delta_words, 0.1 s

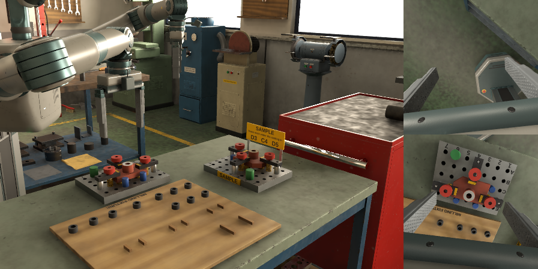R -234 357 1165, 0 100 0, 63 0 77, 128. L -97 267 1651, 0 100 0, -2 0 -100, 128. Base. Camera 540, 0 31 95, 100 -1 0

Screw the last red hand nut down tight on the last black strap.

done
